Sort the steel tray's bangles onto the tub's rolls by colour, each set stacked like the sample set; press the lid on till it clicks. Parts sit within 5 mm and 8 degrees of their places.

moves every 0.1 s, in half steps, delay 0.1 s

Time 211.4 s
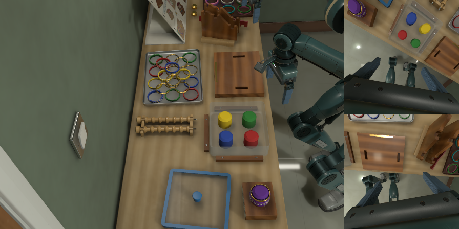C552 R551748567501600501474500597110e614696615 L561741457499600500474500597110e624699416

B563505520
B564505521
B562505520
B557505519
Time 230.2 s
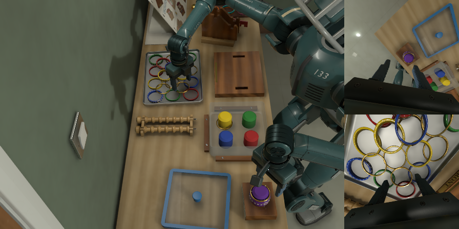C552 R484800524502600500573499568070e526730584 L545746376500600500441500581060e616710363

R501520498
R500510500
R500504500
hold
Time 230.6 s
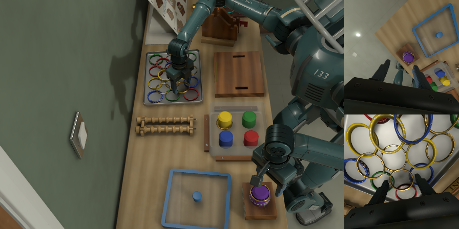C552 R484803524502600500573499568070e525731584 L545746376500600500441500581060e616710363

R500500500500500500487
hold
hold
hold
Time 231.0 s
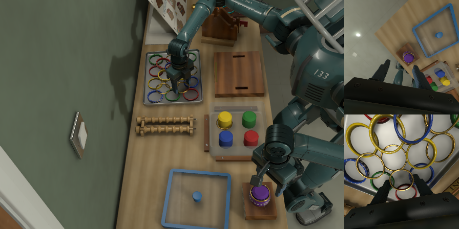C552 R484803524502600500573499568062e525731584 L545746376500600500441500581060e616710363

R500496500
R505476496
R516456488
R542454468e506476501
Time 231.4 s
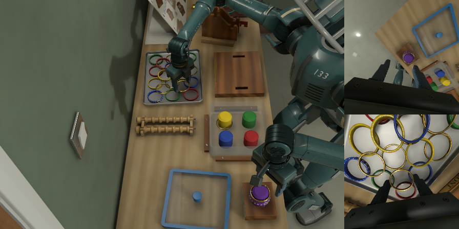C552 R484800523501600500573499568062e525731584 L545746376500600500441500581060e616710363

R567460448e500474491
R579468439e493478483
R582472438e490476476
R583476436e487474470
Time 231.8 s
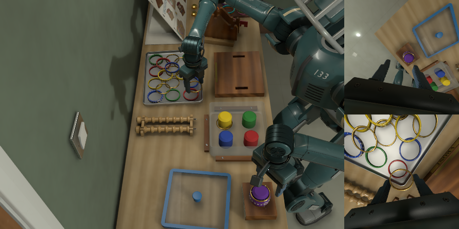C552 R499791512501600500573499568062e525726582 L545746376500600500441500581060e616710363

R584480434e484472462
R583486436500498500500e482472454
R585490437e481472444
R586494435e481472435
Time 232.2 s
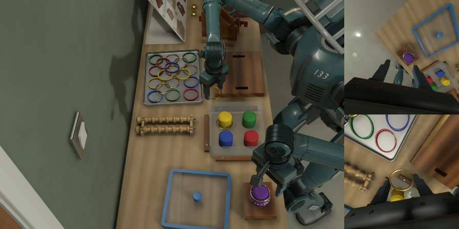C552 R518787498500600501573499568062e522719573 L545746376500600500441500581060e616710363

R586498435e482472424
R583498436
R580498437
R575504443
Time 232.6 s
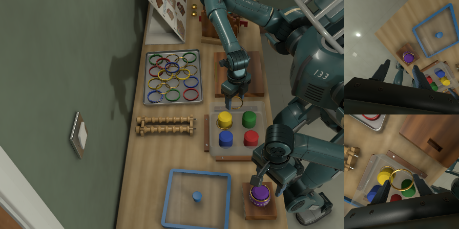C552 R536786484500600501573499568062e518713556 L545746376500600500441500581060e616710363

R563510452
R535512474
R513512489
R501508498
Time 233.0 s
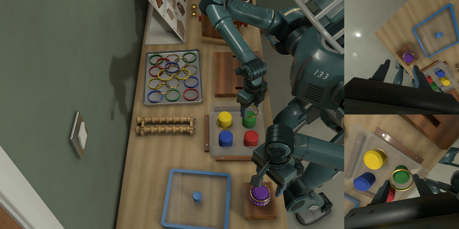C552 R547788475500600501573499568062e517711540 L545746376500600500441500581060e616710363

R500504500
R500502500499500502500
hold
hold
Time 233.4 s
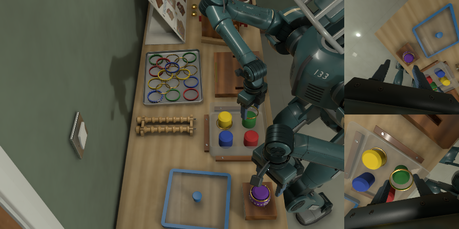C552 R547789475500600500573500568062e517711540 L545746376500600500441500581060e616710363

R498518499
R498536499e496510486
R498546499
R498548499
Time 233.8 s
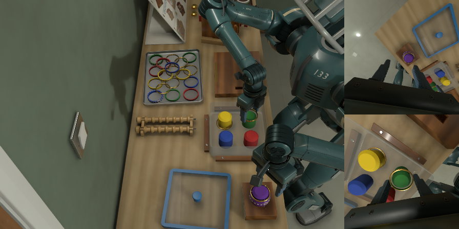C552 R547795475500600500573500568062e516713538 L545746376500600500441500581060e616710363

R500546500
R500540500
R500528500
R500512500500500500510
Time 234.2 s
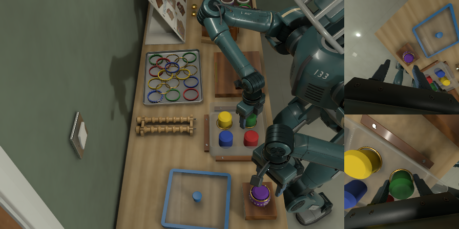C552 R547805475500600500573500568062e514718535 L545746376500600500441500581060e616710363

R500504500500500500508
hold
hold
hold
hold
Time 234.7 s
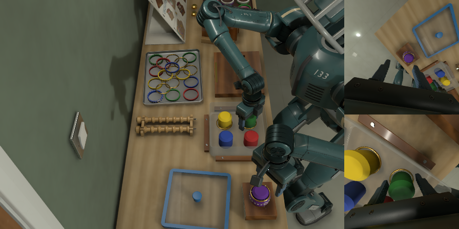C552 R547805475500600500573500568072e514719534 L545746376500600500441500581060e616710363

hold
hold
hold
R500476500
R500448500
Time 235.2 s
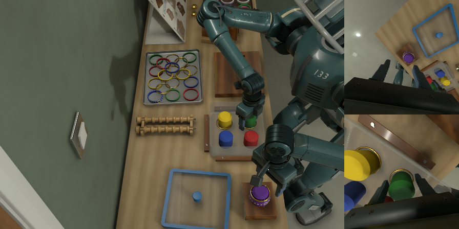C552 R547805475500600500573500568070e514719535 L545746376500600500441500581060e616710363

R492424507
R476416514e518460551
R447444530
R420478545499500502500
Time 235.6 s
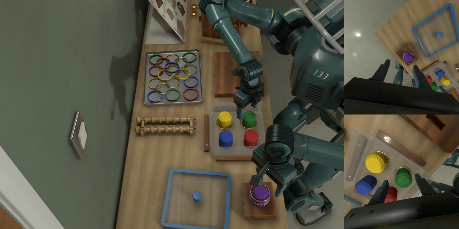C552 R543789477500600500573500569070e517711542 L545746376500600500441500581060e616710363

R409498553
R408502552499500502500
R408502552498500504500e513522571
R407502554498500504500e517518564
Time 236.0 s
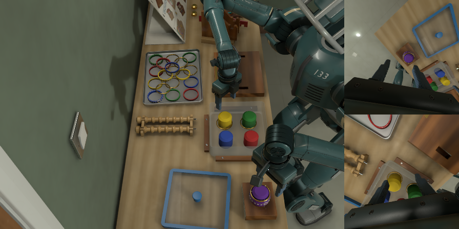C552 R520788490499600498573502568070e519717565 L545746376500600500441500581060e616710363

R409502553
R407504554499500502500
R408506552498500504500
R408510552
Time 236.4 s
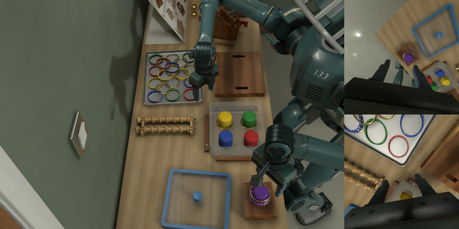C552 R503788500498600497573504569070e522721573 L545746376500600500441500581060e616710363

R409514553498500504500
R410516551e504514514
R409518553e500510504
R411518550498498504500e497512501
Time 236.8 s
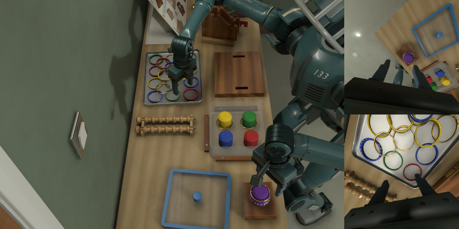C552 R483792512497600495573506569070e523726578 L545746376500600500441500581060e616710363

R419516544
R431514538
R454508525499500502500
R475504512
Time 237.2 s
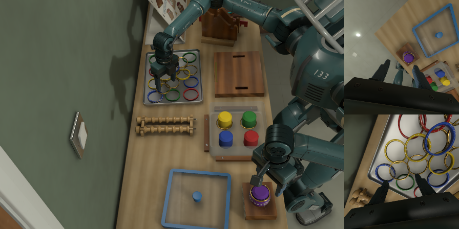C552 R466795522496600494572507569070e522728577 L545746376500600500441500581060e616710363

R489500503
R496500500
hold
hold
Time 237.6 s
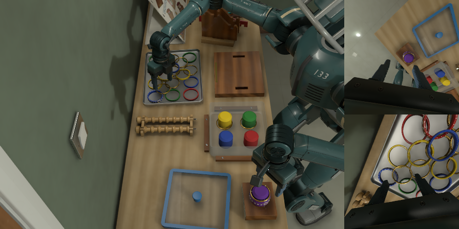C552 R464795523495600494572508569070e521729577 L545746376500600500441500581060e616710363

hold
R500500500
R500508500
R499520502501500498500
R501530503
R500532500499500497500
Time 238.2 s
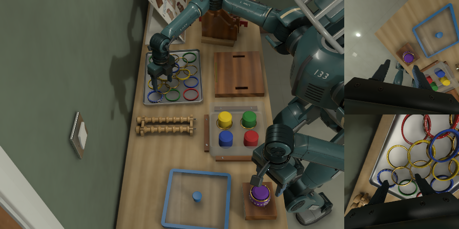C552 R464799523496600494572507569070e521731576 L545746376500600500441500581060e616710363

R500526500
R498514499
R500506500
R500502500
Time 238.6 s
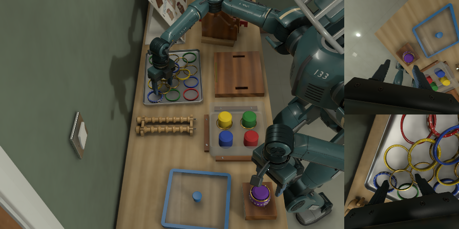C552 R464803523497600494572507569070e520732576 L545746376500600500441500581060e616710363

hold
R500500500500500500487
hold
hold
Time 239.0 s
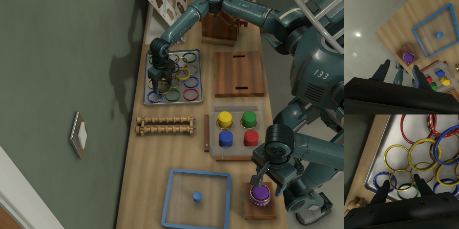C552 R464803523497600494572507569062e520732576 L545746376500600500441500581060e616710363

hold
R501496498
R506478494
R516458484502500501500
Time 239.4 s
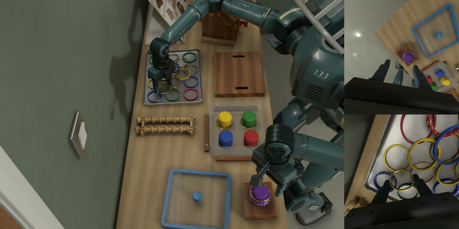C552 R464802523497600494572506569062e520732576 L545746376500600500441500581060e616710363

R536458458503500499500
R554468434e496474482
R565478424501500498500e492472473
R568482421502500496500
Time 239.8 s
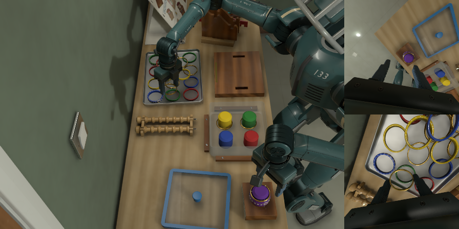C552 R473794512497600495572506569062e520728574 L545747376500600500441500581060e616710363

R568482421
R568482421501500498500
R568482421
R568482421501500498500
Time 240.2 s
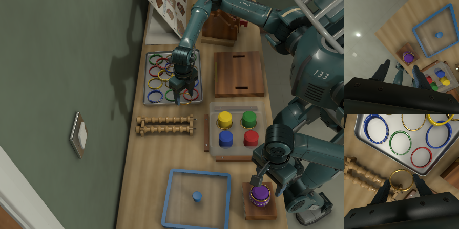C552 R490790492498600497572504569062e517722564 L545746376500600500441500581060e616710363

R569484419501500498500e490474435
R567488420503500499500e492474432
R569492419e493480425
R569496419501500498500e495486422
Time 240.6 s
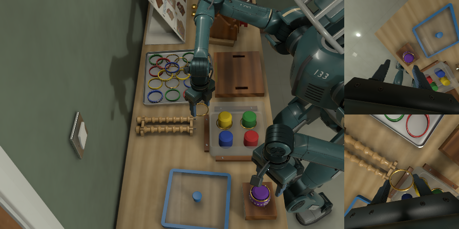C552 R503787477498600499572502569062e515718553 L545746376500600500441500581060e616710363

R568498421502500496500e499488422
R568498421e504490418
R560504428e506494426
R550510443
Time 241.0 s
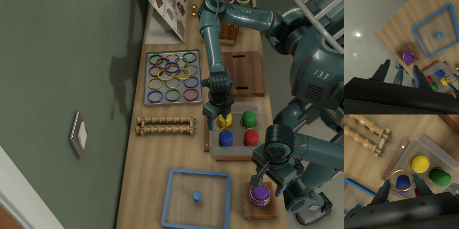C552 R518787459500600500572500569062e515715535 L545746376500600500441500581060e616710363

R530512466
R509510487
R499508497
R500504500
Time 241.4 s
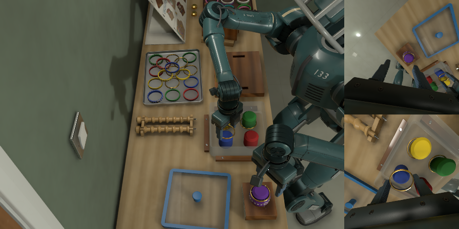C552 R523789453500600500572500569062e516715526 L545746376500600500441500581060e616710363

hold
R500500500
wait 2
R498518499
R497536501
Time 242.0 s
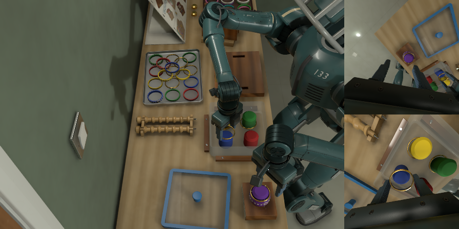C552 R523790453500600500572500569062e516716525 L545746376500600500441500581060e616710363

R497546501
R500550500
R500548500
R500542500
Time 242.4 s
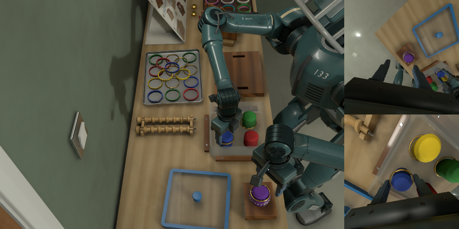C552 R523800453500600500572500569062e514722524 L545746376500600500441500581060e616710363

R498528499
R498512499500500500510
R500504500500500500508
hold
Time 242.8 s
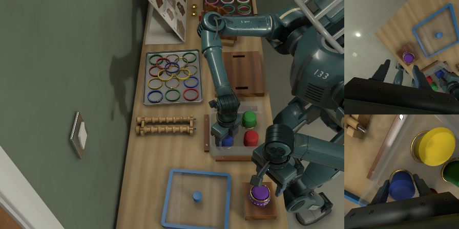C552 R523805453500600500572500569063e514724523 L545746376500600500441500581060e616710363

hold
hold
hold
R500474500
R499446502
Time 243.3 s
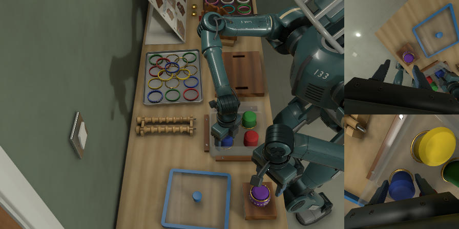C552 R523805453500600500572500569070e514724523 L545746376500600500441500581060e616710363

R496422511e510456524
R487418527
R472444555
R457480583502500501500
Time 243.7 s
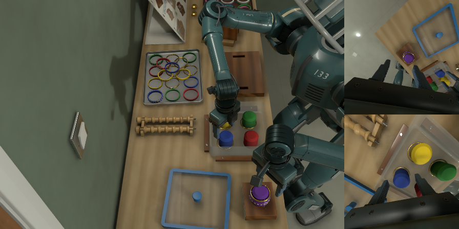C552 R521789457499600499572501569070e515716529 L545746376500600500441500581060e616710363

R452498597501500503500
R451502598
R452502597e512506595
R450502596501500503500e517508589
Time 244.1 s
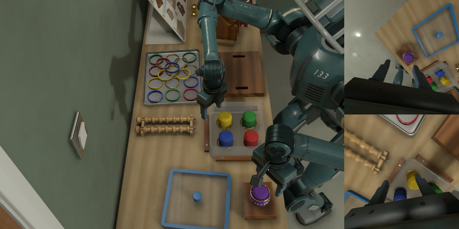C552 R510788478498600499572502569070e515716549 L545746376500600500441500581060e616710363

R450502596e523512588
R452504597501500503503
R452506597
R453506595501500503500
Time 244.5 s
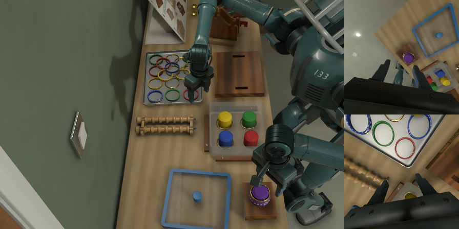C552 R500789500497600499572503569073e520719569 L545746376500600500441500581060e616711363

R450508596
R450510596501500503500
R452510597e535522553
R453508595501500503500e534518546
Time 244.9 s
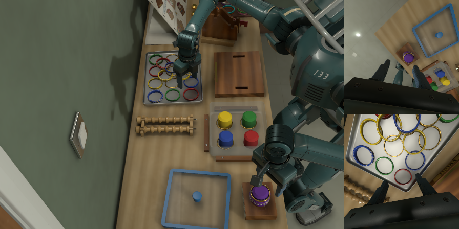C552 R487791524495600499572504569073e530727588 L545746376500600500441500581060e616710363

R451508594e531522540
R453510595501500503500e529522534
R457510586e524518527
R461506575e517514519
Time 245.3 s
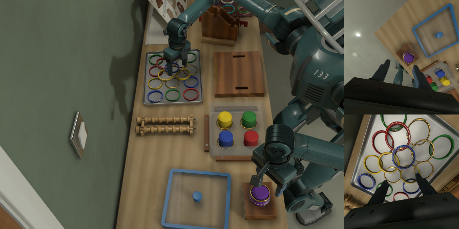C552 R478793542494600499572505570073e535731594 L545747376500600500441500581060e616711363

R473504549499500502500e510506510
R487504525
R494500511
R498500504502500501500
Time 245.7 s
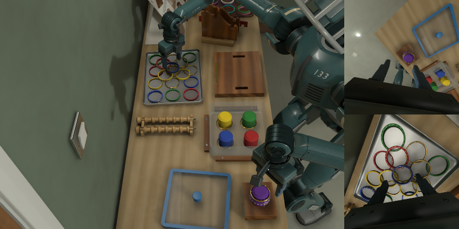C552 R473793551493600498572506570073e537733597 L545746376500600500441500581060e616710363

hold
hold
hold
R500514500497500501500
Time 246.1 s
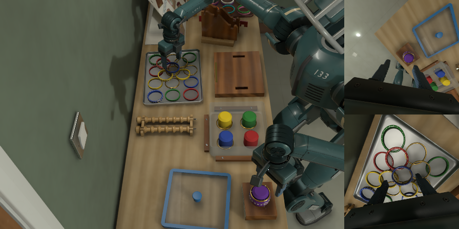C552 R473793552493600498571506570073e538733597 L545746376500600500441500581060e616710363

R500528500495500502500
R500532500
R501530498497500501500
R498522499
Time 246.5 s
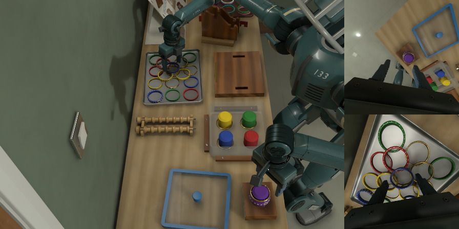C552 R473799552492600496571509570073e538734598 L545746376500600500441500581060e616710363

R500512500
hold
R500500500
R499500502500500500487
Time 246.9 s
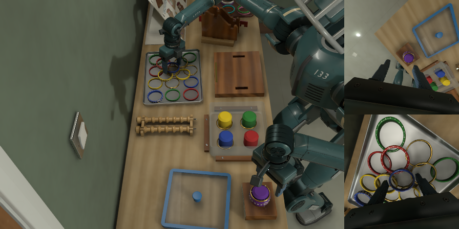C552 R473801551492600495571509569073e538735598 L545746376500600500441500581060e616710363

hold
hold
hold
R501496498
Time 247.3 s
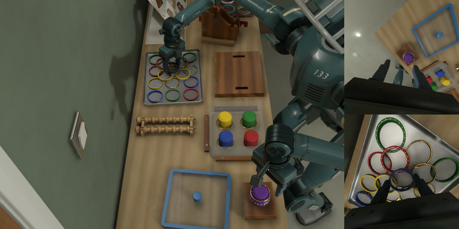C552 R473801552492600495571509569064e538735598 L545746376500600500441500581060e616710363

R506476489
R513458475501500498500
R528460445
R542474416502500496500
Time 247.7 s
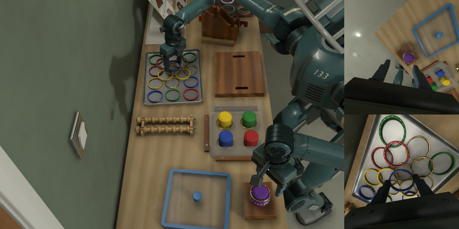C552 R475795548492600496572509569064e538734598 L545746376500600500441500581060e616710363

R549482402e473472469
R549484402501500498500
R549484402501500498500
R551486403500500496500
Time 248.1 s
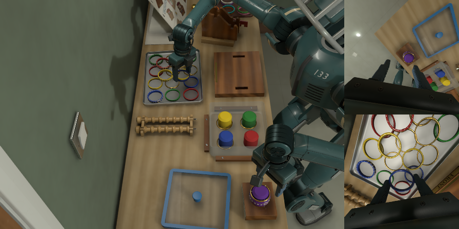C552 R486791526494600497572506569064e532729591 L545746376500600500441500581060e616710363

R549488402e464470441
R549488402499500497500e466464433
R549488402501500498500
R552490401502498496500
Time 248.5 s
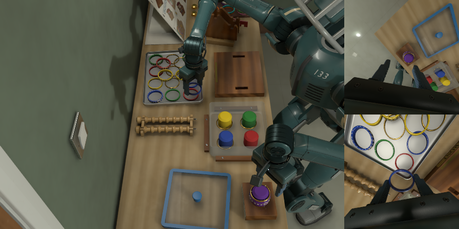C552 R497788504496600498572504569064e524722578 L545746376500600500441500581060e616710363

R550494404
R550496400499500497500
R550498400e481480405
R550498400499500497500e488480402
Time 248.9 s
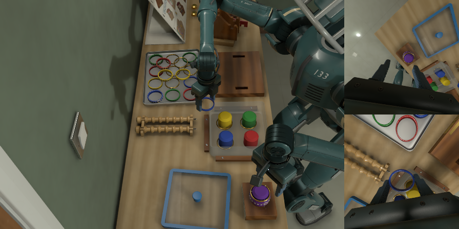C552 R508787482498600499572502570064e517717559 L545746376500600500441500581060e616710363

R549498402499500497500e493488400
R550500404501500498500e499494402
R544504415501500498500e503500411
R536508431499500497500e505504428
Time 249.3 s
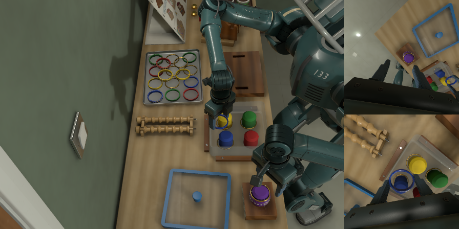C552 R520787459499600501572500570064e516714531 L545747376500600500441500581060e616710363

R520512459
R507512483
R500508496
R500504500
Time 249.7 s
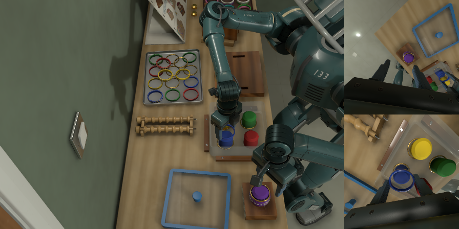C552 R523789453500600500572500569064e516715525 L545746376500600500441500581060e616710363

R500502500
hold
hold
R500526500
R500554500
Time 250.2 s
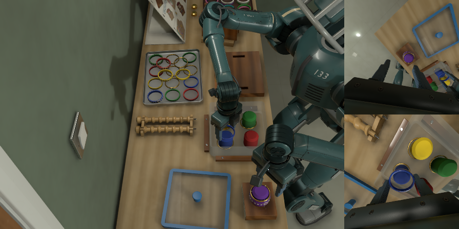C552 R523790453500600500572500570064e516715525 L545746376500600500441500581060e616710363

R499564502
R499558502
R500538500
R500516500500500500510
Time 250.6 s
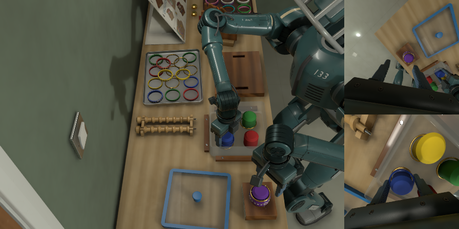C552 R523802453500600500572500570064e514721523 L545746376500600500441500581060e616710363

R500504500500500500508
hold
hold
R500500500
